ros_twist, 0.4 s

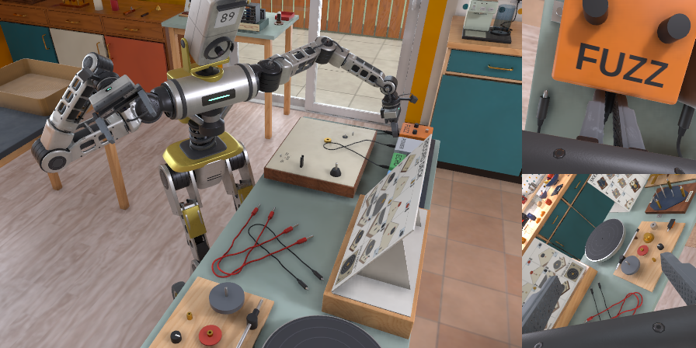R 299 -332 432, 90 5 -43, -15 -89 -43, 110. L 231 724 49, 23 16 -96, 59 -81 0, 11. Base. Camera 1273 -551 948, -70 42 -58, 52 85 -1

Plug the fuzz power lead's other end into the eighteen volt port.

right_twist: {linear: {x: 0.000, y: 0.000, z: 0.000}, angular: {x: 0.00, y: 0.00, z: 0.00}}
right_gripper: {position: 0.110}
left_twist: {linear: {x: -0.010, y: -0.007, z: 0.003}, angular: {x: -0.02, y: 0.03, z: 0.00}}
left_gripper: {position: 0.022}
cmd_vel: {linear: {x: 0.000, y: 0.000}, angular: {z: 0.000}}
